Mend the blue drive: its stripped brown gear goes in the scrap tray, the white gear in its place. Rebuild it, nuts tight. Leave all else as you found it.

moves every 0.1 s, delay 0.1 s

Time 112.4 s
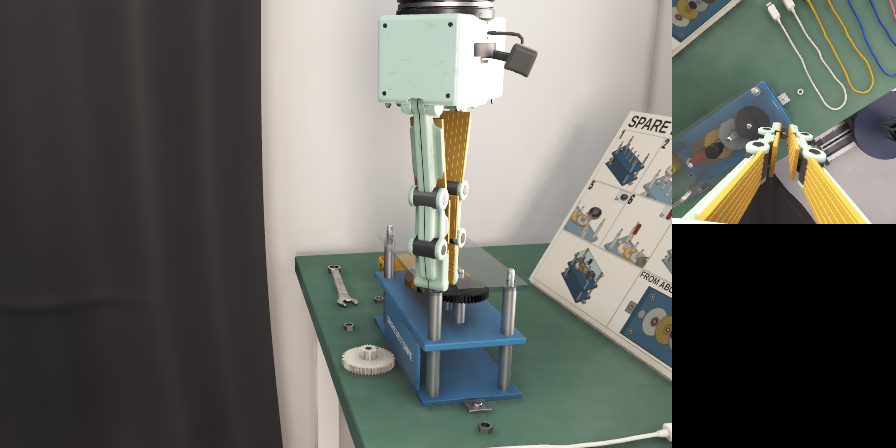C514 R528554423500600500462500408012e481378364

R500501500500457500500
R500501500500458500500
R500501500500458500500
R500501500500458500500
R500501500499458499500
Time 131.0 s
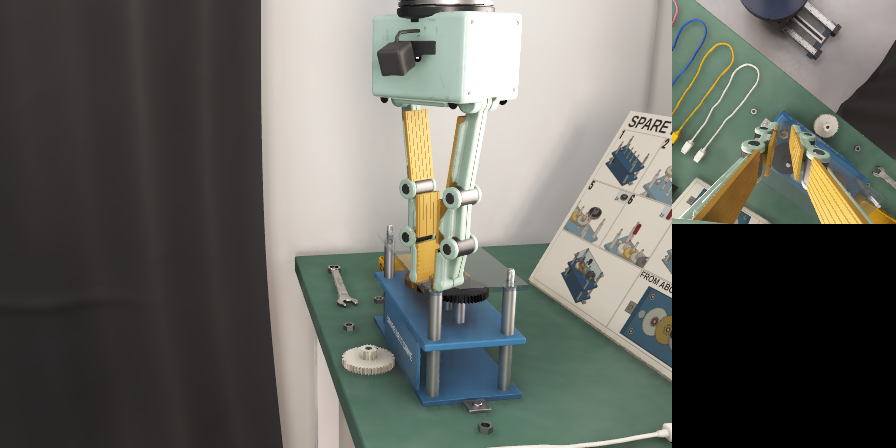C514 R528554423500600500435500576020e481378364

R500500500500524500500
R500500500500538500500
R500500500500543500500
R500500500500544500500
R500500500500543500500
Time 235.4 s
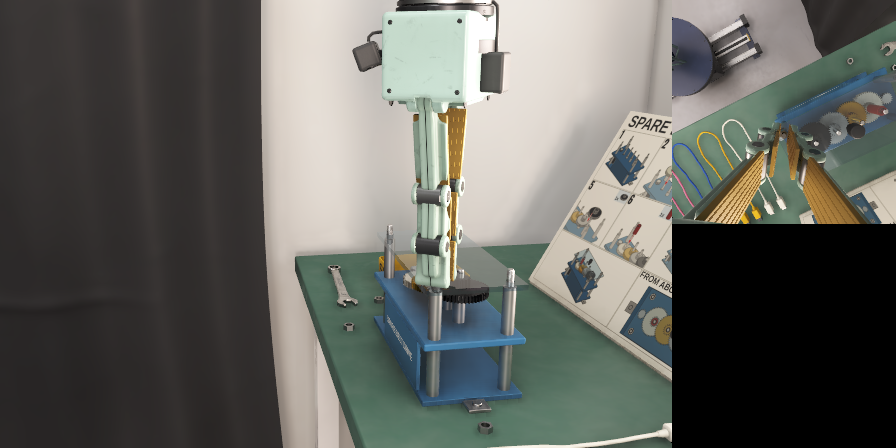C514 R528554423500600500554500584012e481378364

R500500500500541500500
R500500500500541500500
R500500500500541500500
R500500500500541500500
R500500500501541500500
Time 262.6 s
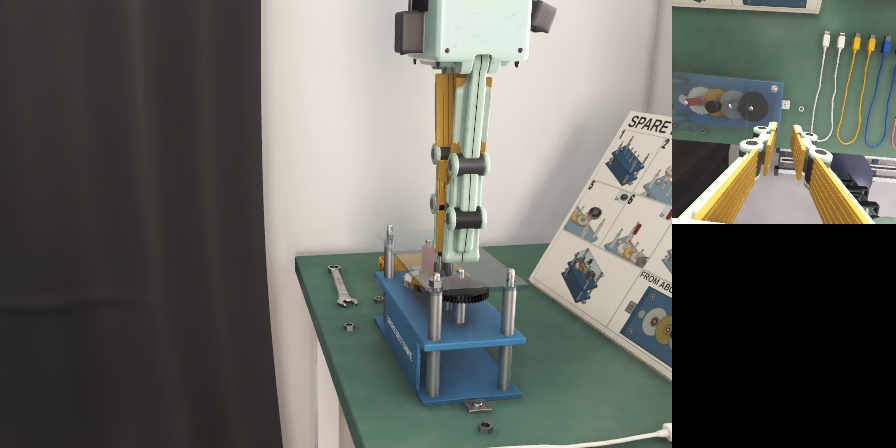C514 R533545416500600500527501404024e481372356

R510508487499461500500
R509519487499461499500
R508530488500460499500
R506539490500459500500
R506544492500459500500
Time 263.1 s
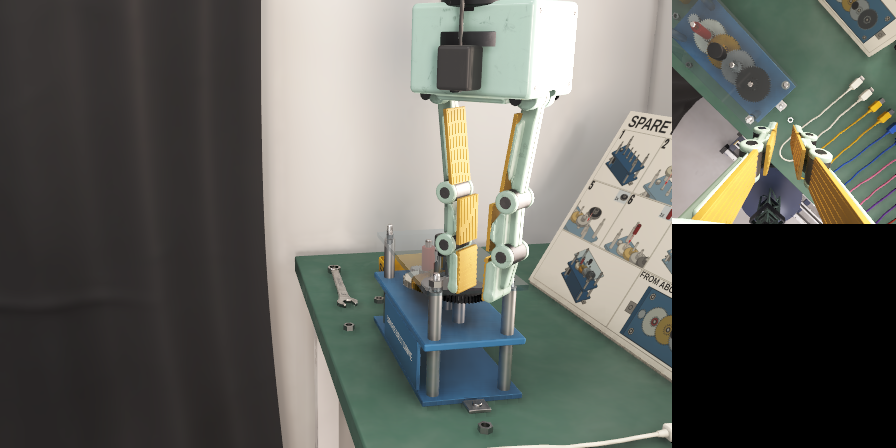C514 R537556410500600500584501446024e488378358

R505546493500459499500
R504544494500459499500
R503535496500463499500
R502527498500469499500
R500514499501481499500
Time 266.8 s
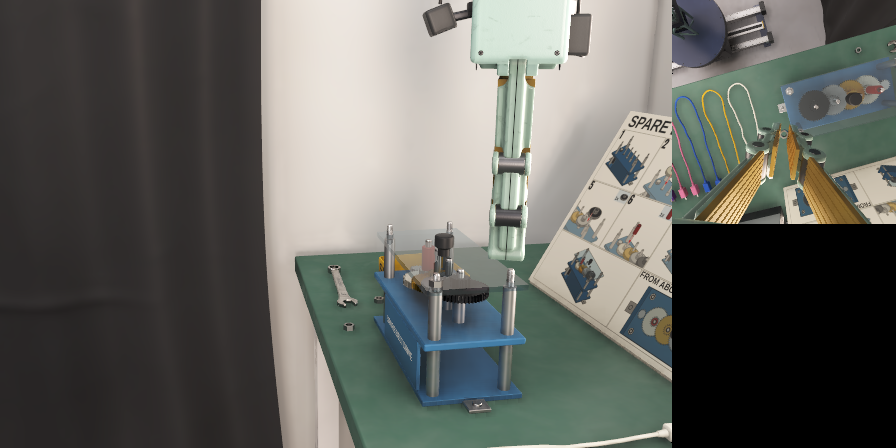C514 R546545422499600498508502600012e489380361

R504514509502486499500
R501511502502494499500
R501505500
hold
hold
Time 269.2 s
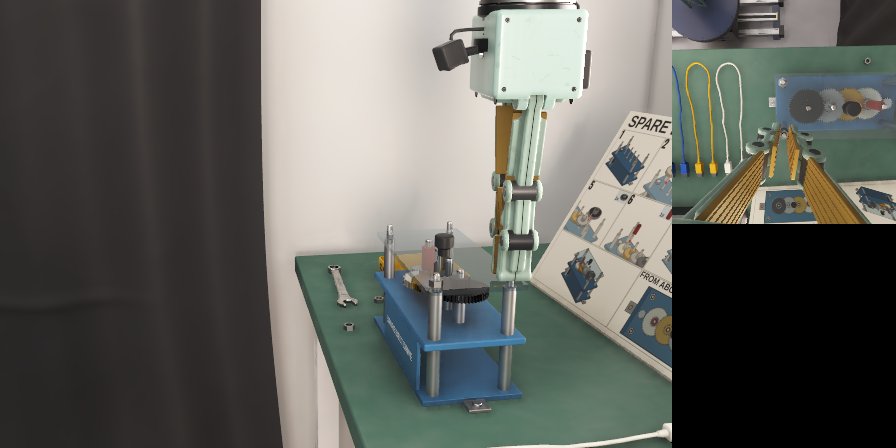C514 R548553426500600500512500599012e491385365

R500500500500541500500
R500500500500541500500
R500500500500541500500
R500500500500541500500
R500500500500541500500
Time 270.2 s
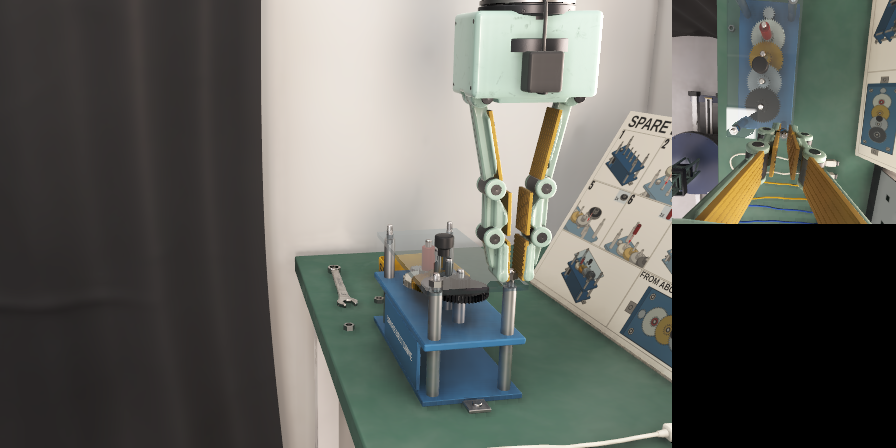C514 R548553426500600500600500495012e491385365

R500500500500541500500
R500500500501541500500
R500500500501541500500
R500500500500542500500
R500500500499542500500
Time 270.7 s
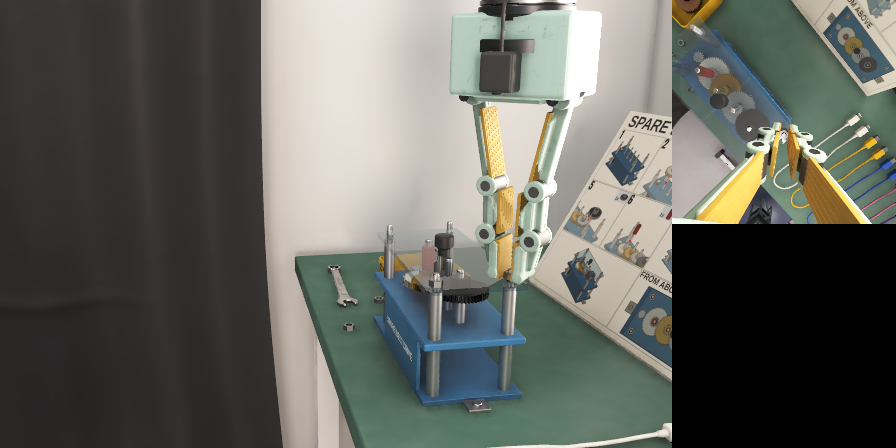C514 R548553426500600500570500428012e491385365

R500500500500541500500
R500500500501541500500
R500500500501541500500
R500500500500541501500
R500500500500542500500
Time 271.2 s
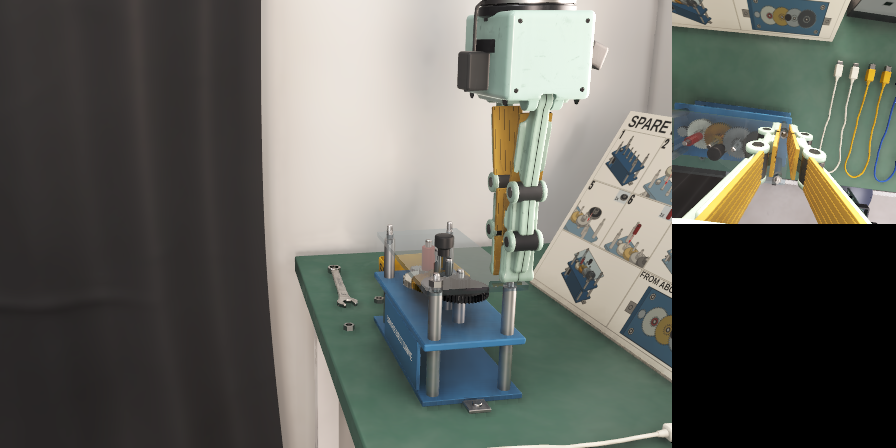C514 R548553426500600500503500400012e491385365

R500500500500542500500
R500500500500542500500
R500500500500541501500
R500500500500541500500
R500500500500541500500
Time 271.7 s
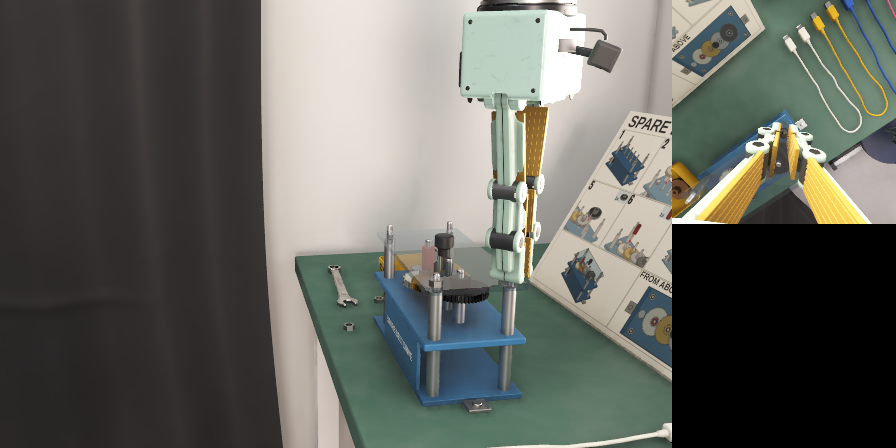C514 R548553426500600500433500426012e492385365

R500500500500541500500
R500500500501542500500
R500500500501542500500
R500500500500541500500
R500500500500541500500
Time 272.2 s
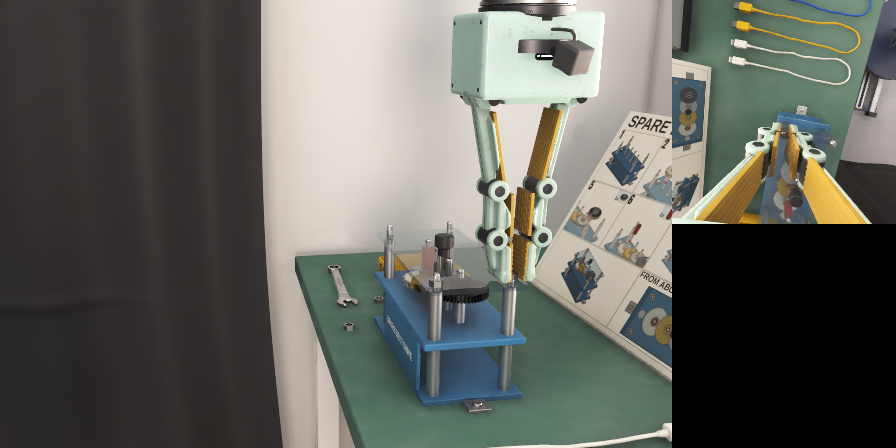C514 R548553426500600500400500491012e492385365

R500500500500541500500
R500500500500542500500
R500500500500536500510
R500500500500521500508
hold
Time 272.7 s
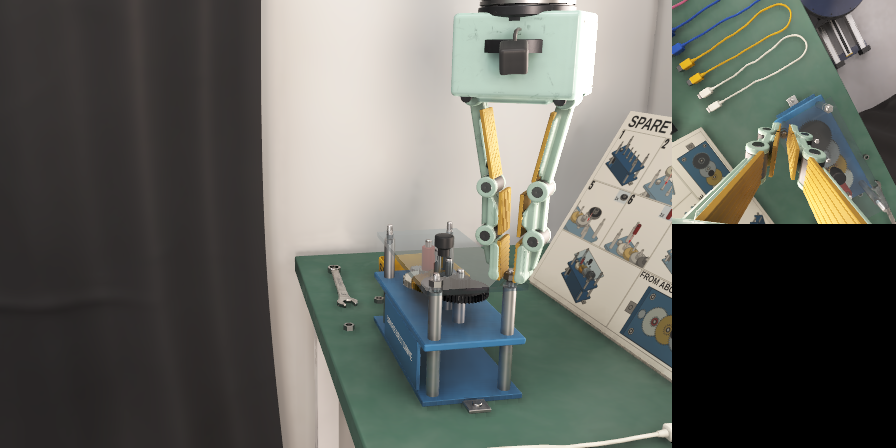C514 R548553426500600500415500552015e491385365

hold
R500500500500493500500
R500500500500477500500
R500500500500463500500
R500500500500457500500
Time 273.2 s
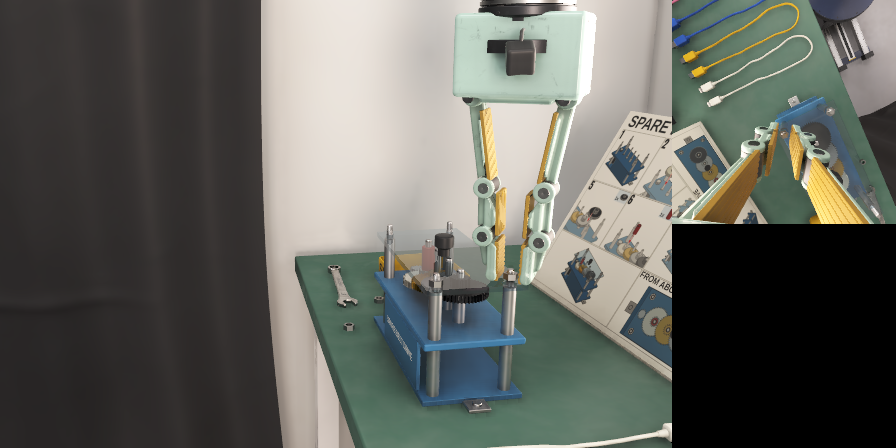C514 R548553426500600500404500526020e492385365

R500500500500457500500
R500500500500457500500
R500500500500457500500
R500500500500457500500
R500500500500457500500
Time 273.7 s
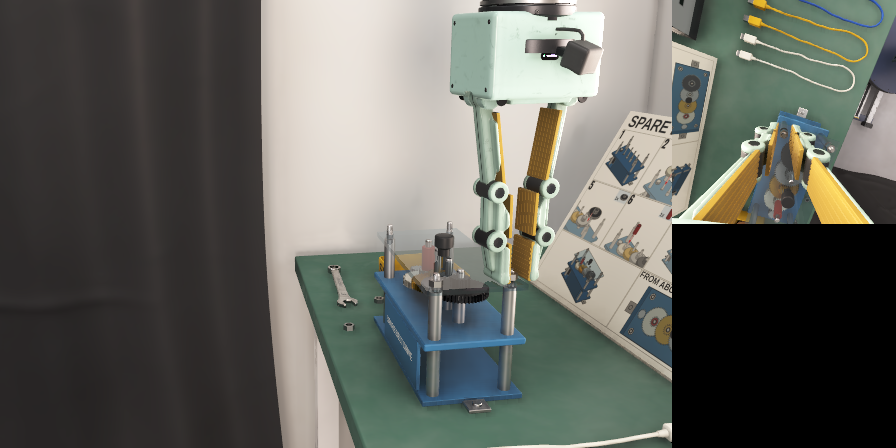C514 R548553426500600500413500451020e492385365

R500500500500457500500
R500500500500457500500
R500500500500457500500
R500500500500457500500
R500500500500457500500
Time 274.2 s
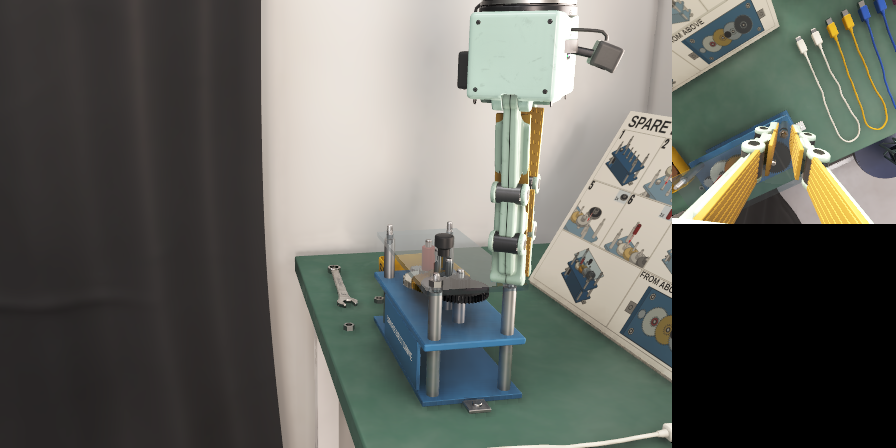C514 R548553426500600500473500404020e492385365

R500500500500458500500
R500500500500458500500
R500500500500457500500
R500500500500457499500
R500500500500457499500
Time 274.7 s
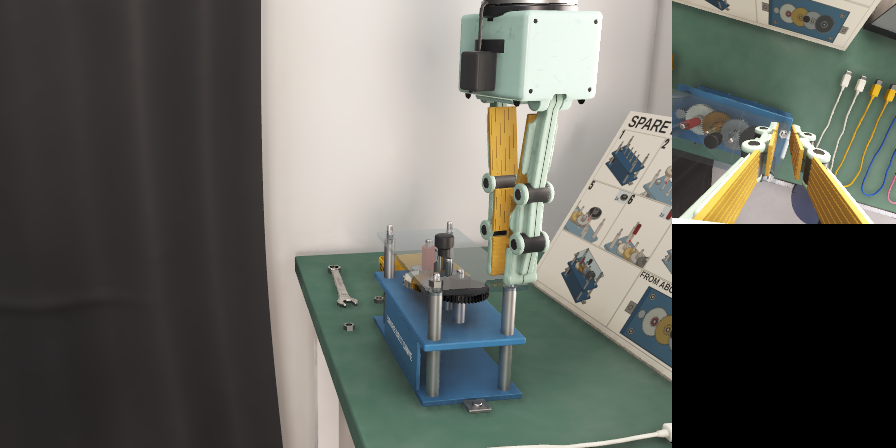C514 R548554426500600500548500412020e492385365

R500500500500457500500
R500500501499457500500
R500500500499457500500
R499500500500457500500
R501500500500457500500
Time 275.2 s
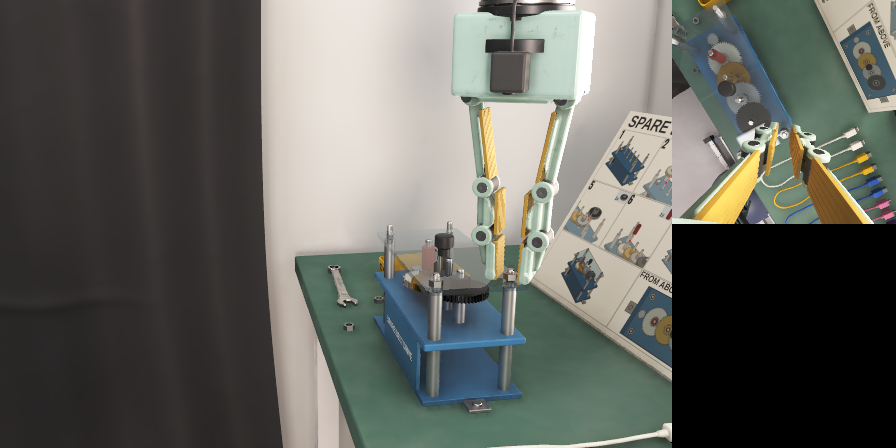C514 R548553426500600500596500472020e491385365

R501500500500458500500
R500500500500457500500
R500500499500457500500
R500500500500457500500
R500500500500457500500
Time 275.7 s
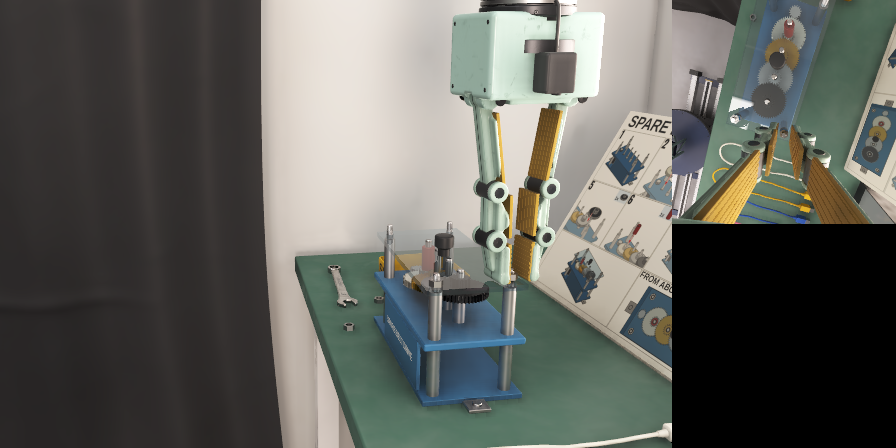C514 R548553426500600500588500547020e492385365

R500500500500457500500
R500500500500457500500
R500500500500457500500
R500500500500457500500
R500500500500458500480
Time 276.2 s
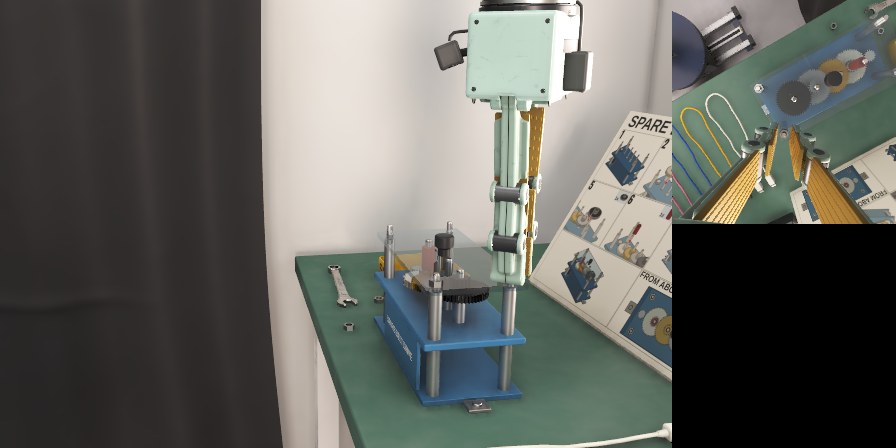C514 R548554426500600500529500596020e492385365

R500500500500470500500
R500500500500486500500
hold
hold
hold
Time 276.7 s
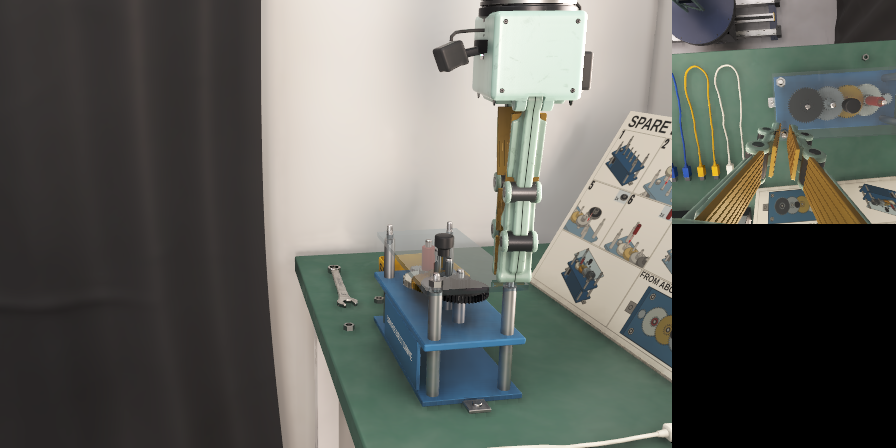C514 R548553426500600500502500600012e492385365

hold
hold
R500500500500518500500
R500500500500535500500
R500500500500543500500
R500500500500542500500
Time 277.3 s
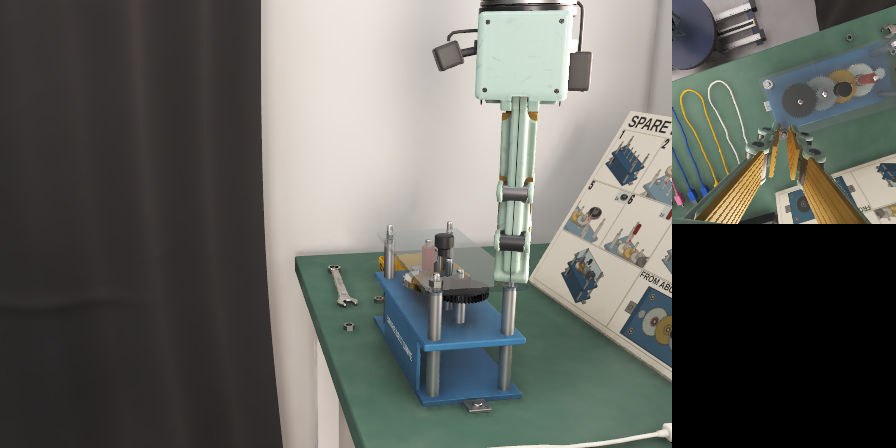C514 R548554426500600500541500591012e492385365

R500500500500543500500
R500500500500543500500
R500500500500543500500
R500500500500543500500
R500500500500543500500
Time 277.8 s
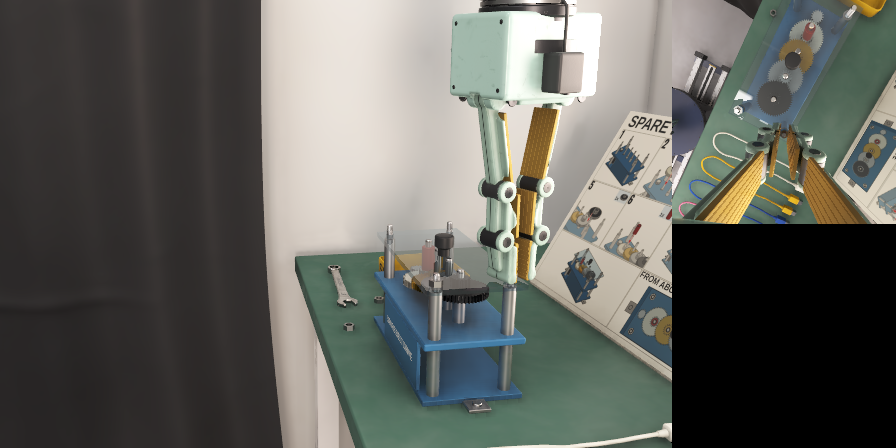C514 R548554426500600500593500536012e492385365

R500500500500543500500
R500500500500543500500
R500500500500543500500
R500500500500542500500
R500500500500543500500
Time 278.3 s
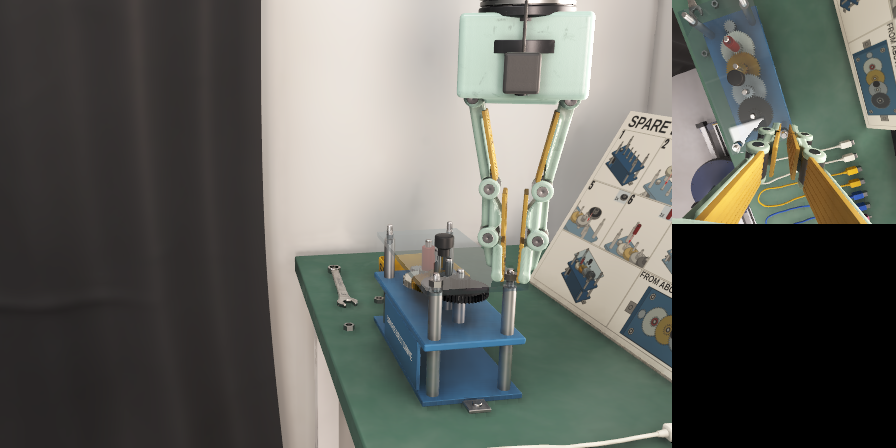C514 R548554426500600500592500460012e492385365

R500500500500543500500
R500500500500543500500
R500500500500543500500
R500500500500543500500
R500500500500543500500
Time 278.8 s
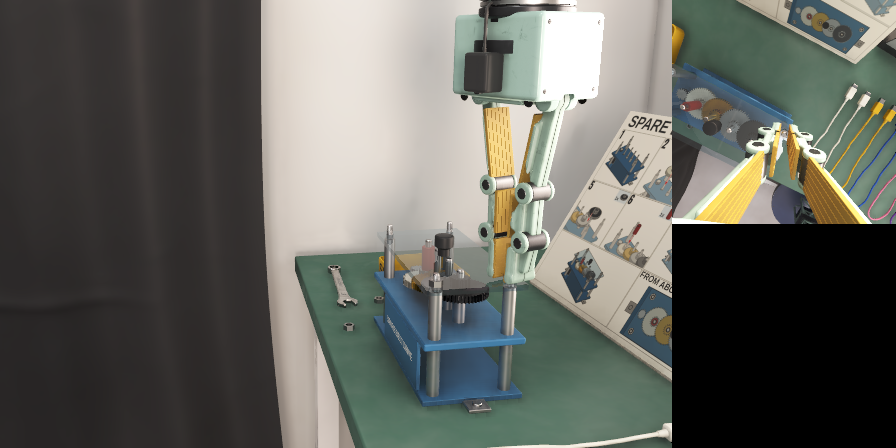C514 R548554426500600500537500407012e492385365

R500500500500543500500
R500500500500543500500
R500500500500542500500
R500500500500543500500
R500500500500543500500
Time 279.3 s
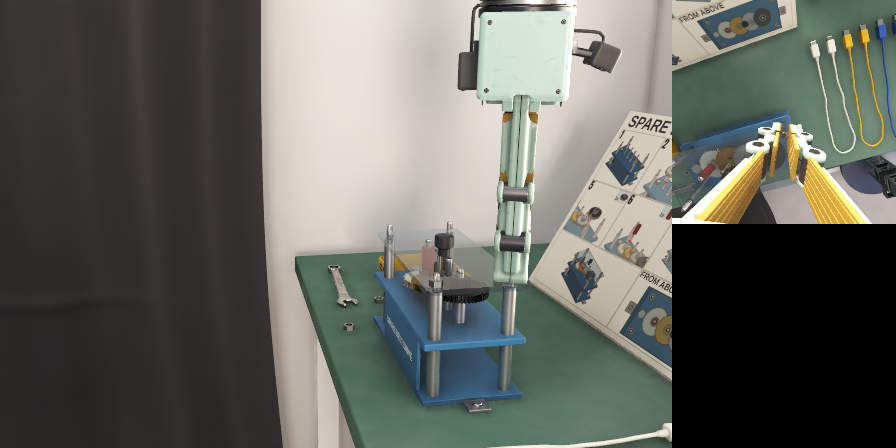C514 R548554426500600500462500408012e492385365

R500500500500543500500
R500500500500543500500
R500500500500543499500
R500500500500543499500
R500500500500543500500
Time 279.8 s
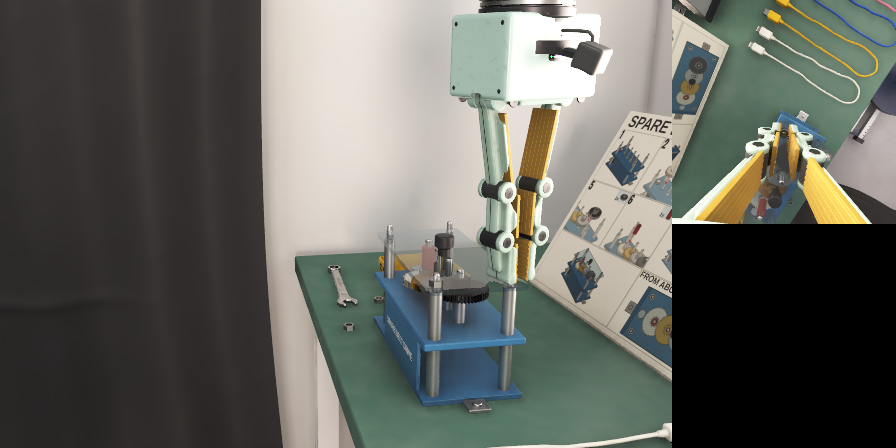C514 R548554426501600500408501461012e491385365

R500500500501543501500
R500500500501543500500
R500500500500543499500
R500500500499542500500
R500500500500535501510
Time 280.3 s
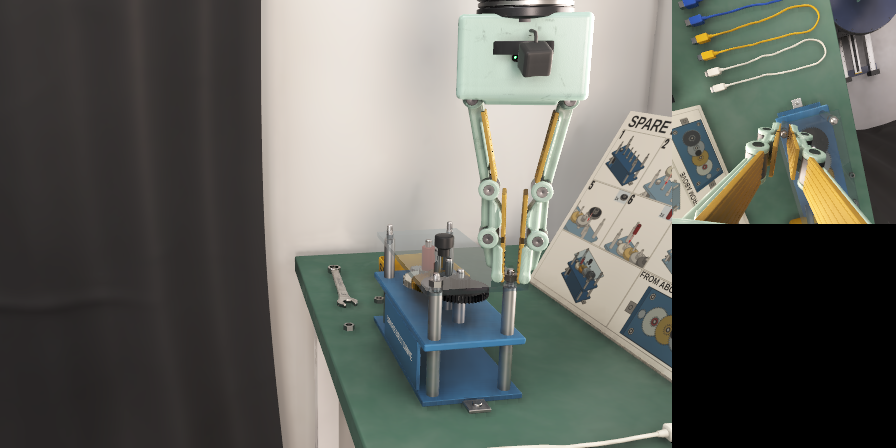C514 R548554426501600499407501537012e491385365

R500500500501519501508
hold
R500500500500500500500
hold
hold
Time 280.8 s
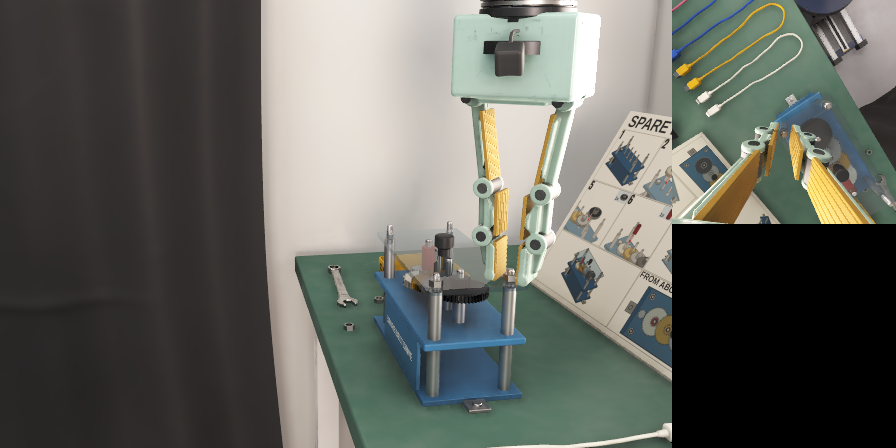C514 R548554426500600500415500553020e492385365

R500500500500492500500
R500500500500476500500
R500500500500462500500
R500500500500457500500
R500500500500457500500
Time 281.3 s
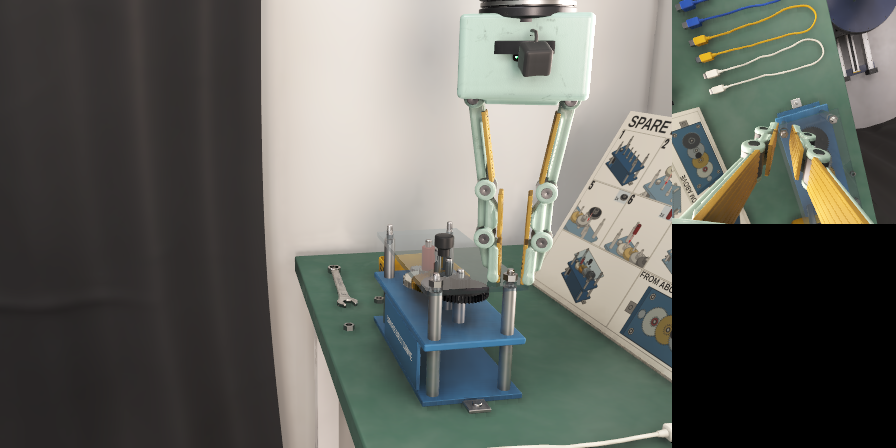C514 R548554426500600500400500509020e492385365

R500500500500457500500
R500500500500457500500
R500500500500457500500
R500500500500457500500
R500500500500457500500
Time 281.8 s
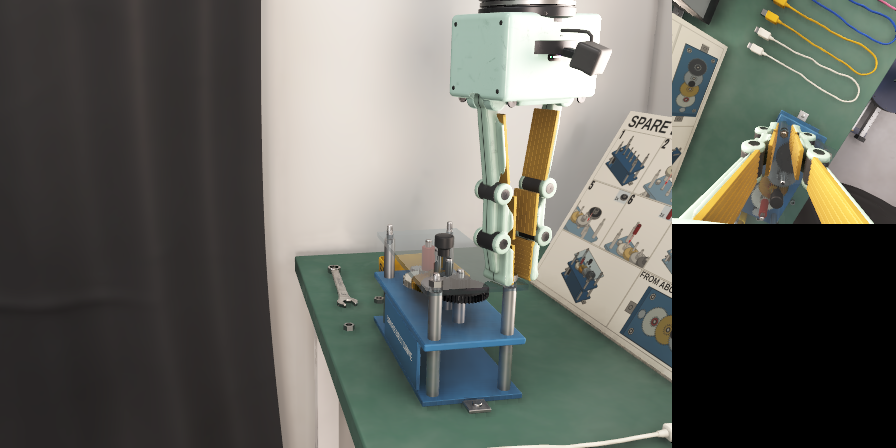C514 R548554426500600500423500437020e492385365

R500500500500457500500
R500500500500457500500
R500500500500457500500
R500500500500457500500
R500500500500458500500
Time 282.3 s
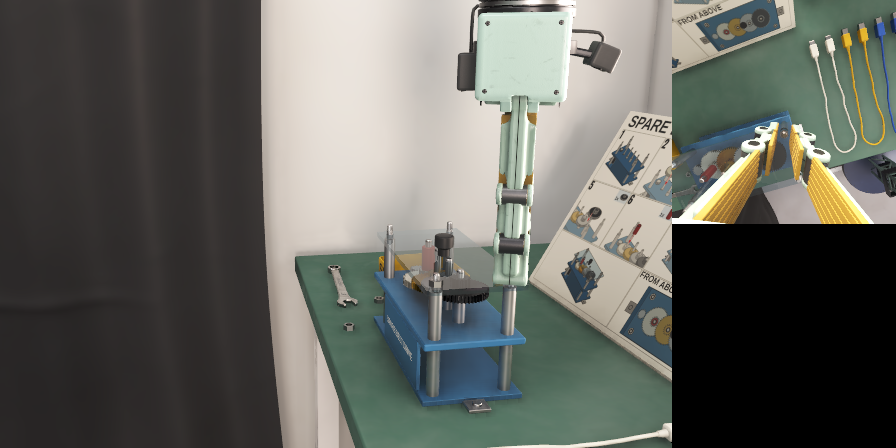C514 R548554426500600500490500401020e492385365

R500500500500457500500
R500500500500457500500
R500500500500457500500
R500500500500457500500
R500500500500457500500
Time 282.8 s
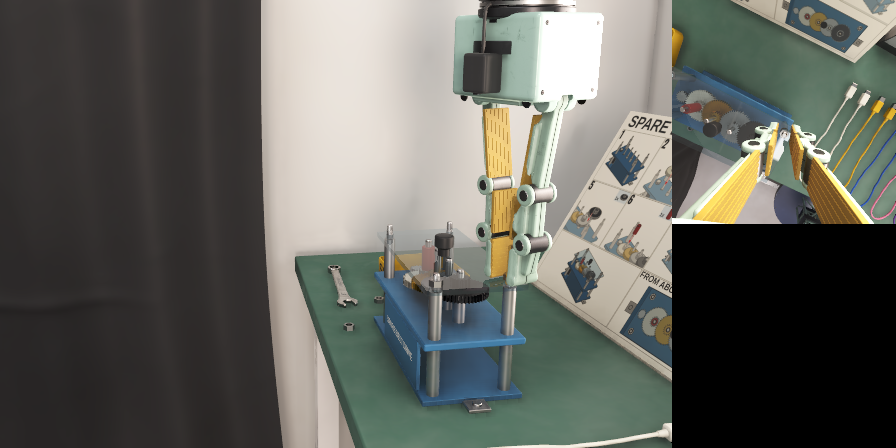C514 R548554426500600500562500422020e492385365

R500500500500457500500
R500500500500457500500
R500500500500457500500
R500500500500457500500
R500500500500457500500
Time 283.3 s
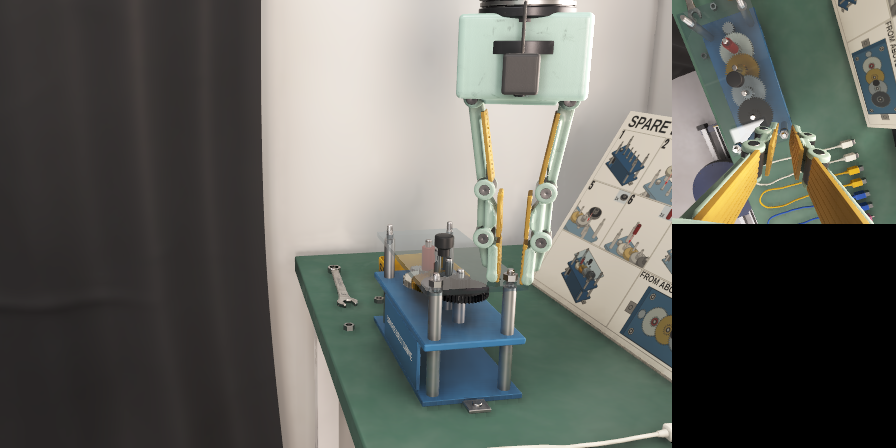C514 R548554426500600500599500489020e492385365

R500501500500458500500
R500500500500458500500
R500500500500457500500
R500500500500457499500
R500500500500457499500
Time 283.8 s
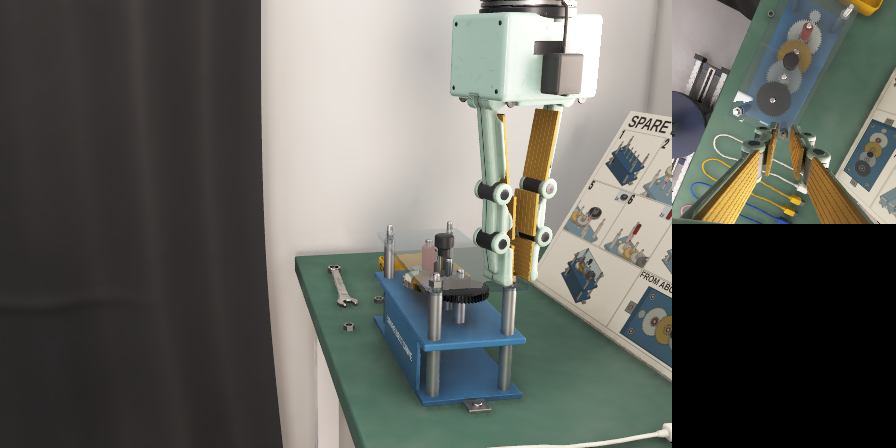C514 R548554426500600500579500561020e492385365

R500500500500457500500
R500500500500457500500
R500500500500457500500
R500500500500458500480
R501500500500471500500
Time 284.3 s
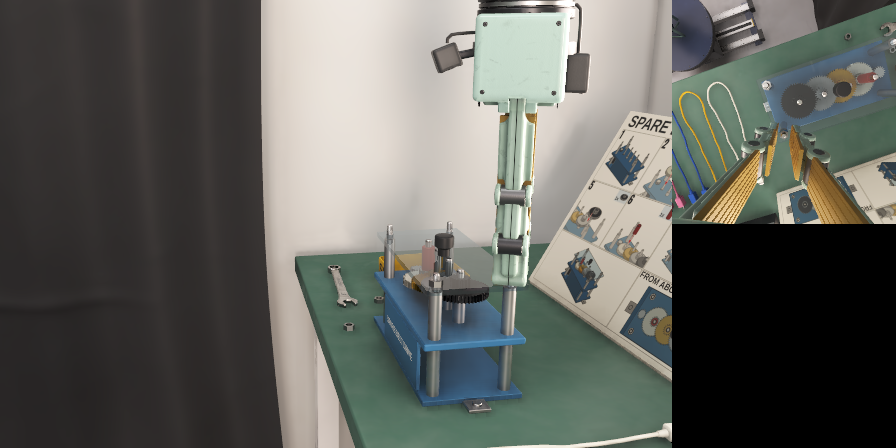C514 R548554426500600500513500599020e491385365

R500500500500488500500
hold
hold
R500499500
hold
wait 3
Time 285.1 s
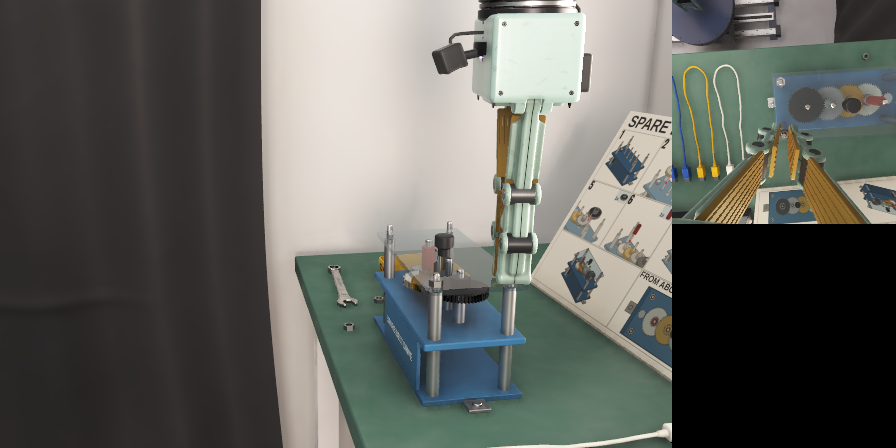C514 R548554426500600500503500600012e492385365

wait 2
R500498500500517500500
R500498500500535500500
R500498500500543500500
R500498500500543500500
R500498500500543500500
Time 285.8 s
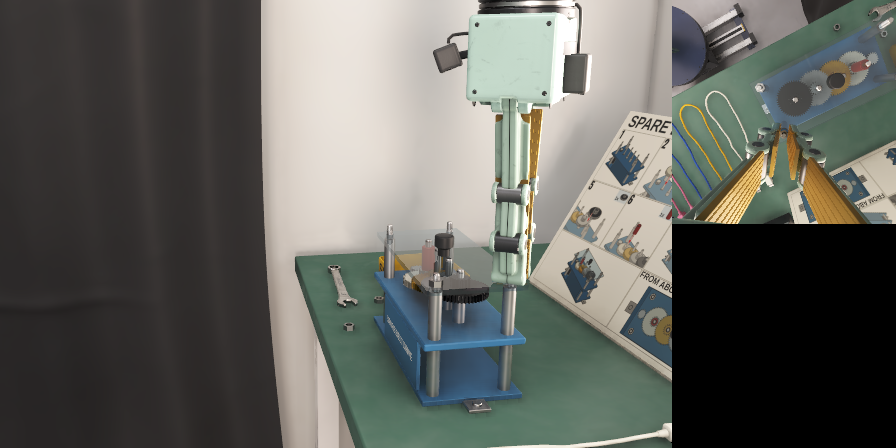C514 R548554426500600500555500584012e492385365

R500498500500543500500
R500498500500543500500
R500498500501542500500
R500498500501543500500
R500498500500543500500
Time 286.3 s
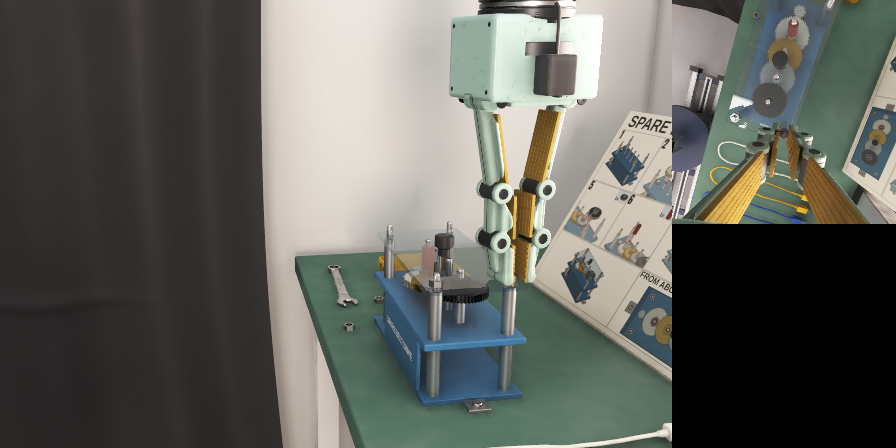C514 R548554426500600500598500521012e492385365

R500498500500543500500
R500498500500543500500
R500498500501543500500
R500499500500543501500
R500499500500542500500
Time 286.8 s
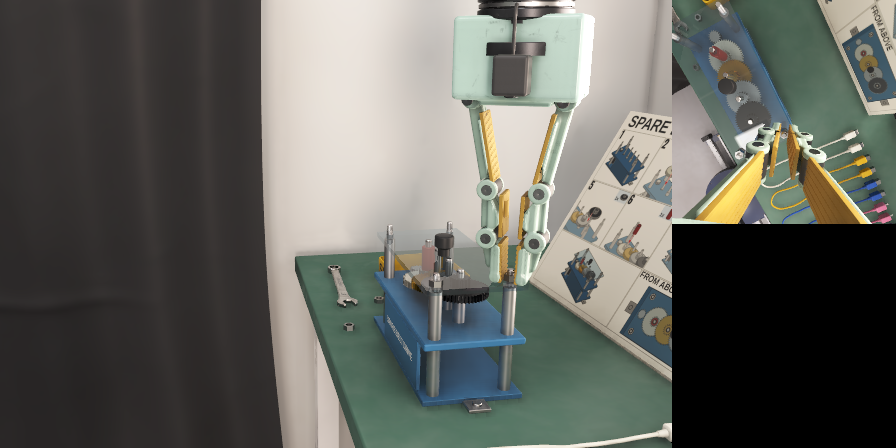C514 R548554426500600500585500447012e492385365

R500499500500543500500
R500499500500543500500
R500499500500543500500
R500499500500543500500
R500499500501543499500
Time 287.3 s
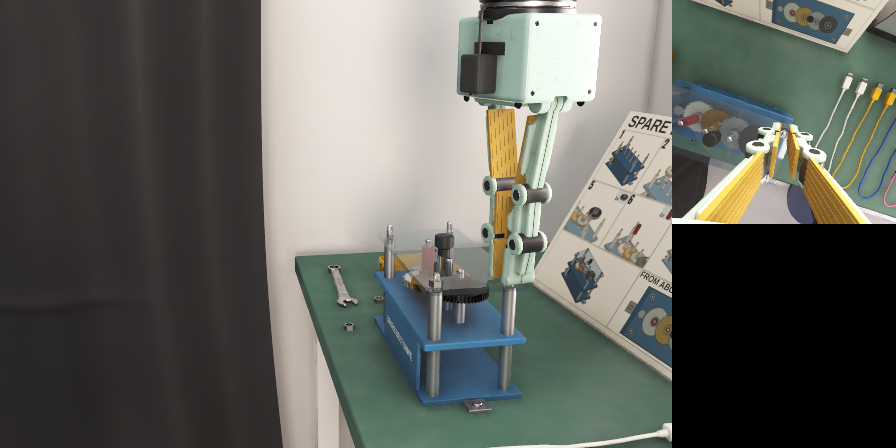C514 R548554426500600499522499403012e492385365

R500499500501543500500
R500499500500543500500
R500499500500543501500
R500499500500543500500
R500499500501542500500
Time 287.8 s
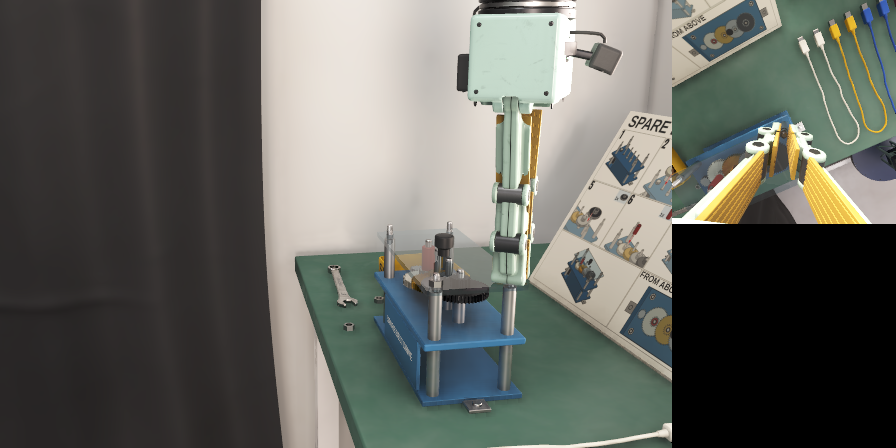C514 R548554426500600500447500415012e492385365

R500499500500542500500
R500499500500543500500
R500499500500543500500
R500499500500543500500
R500499500500543500500
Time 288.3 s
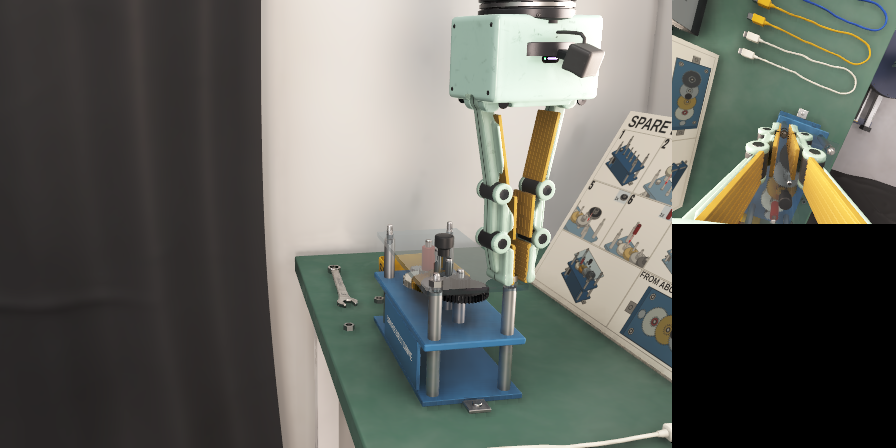C514 R548554426500600500403500476012e492385365

R500499500500543500500
R500499500500543500500
R500499500500543500500
R500499500500535500510
R500499500500519500508
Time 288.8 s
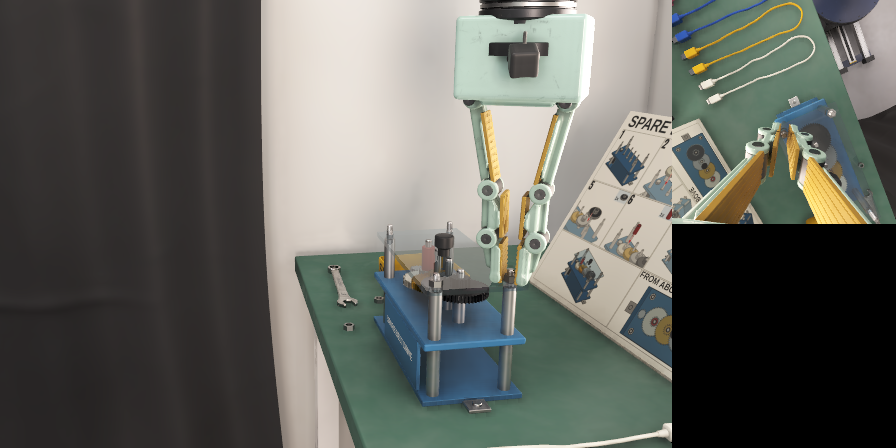C514 R548554426500600500412500548012e492386365

hold
hold
hold
hold
R500500500500492500500
R500500500500476500500
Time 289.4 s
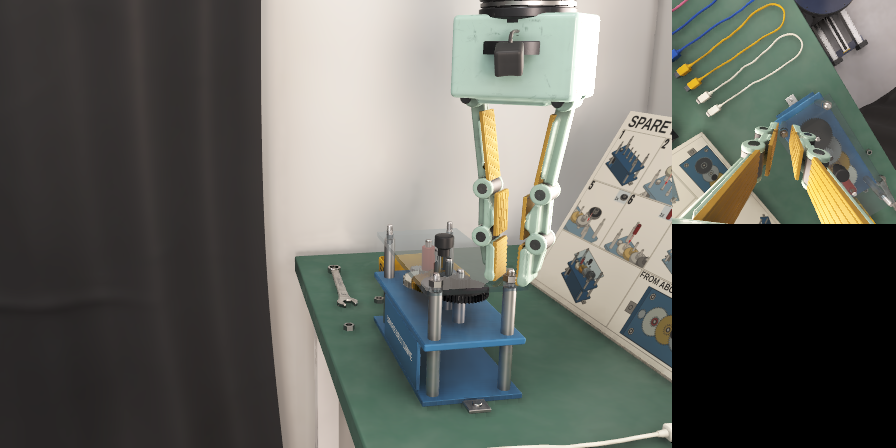C514 R548554426500600500414500552020e492385365

R500500500500463500500
R500500500500458500500
R500500500500457500500
R500500500500457500500
R500500500500458500500
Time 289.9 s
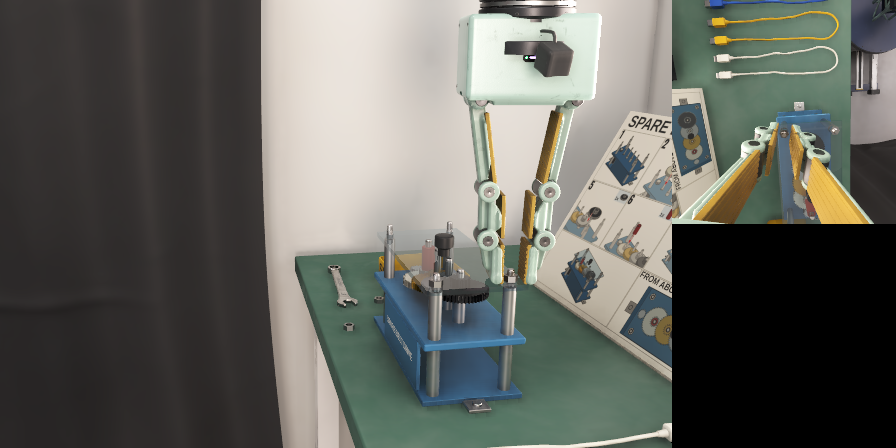C514 R548554426500600500401500487020e492385365

R500500500500458500500
R500500500500458500500
R500500500500457500500
R500500500500457500500
R500500500500458500500
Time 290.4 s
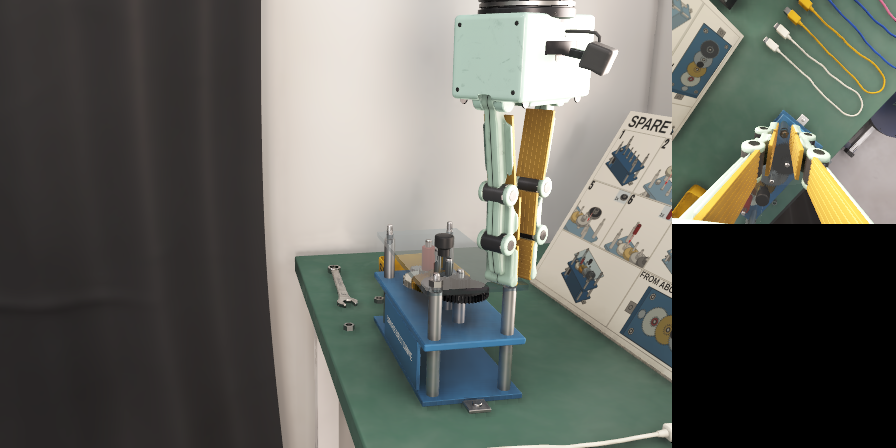C514 R548554426500600500438500422020e492385365

R500500500500458500500
R500500500500458500500
R500500500500458500500
R500500500500458500500
R500500500500458500500
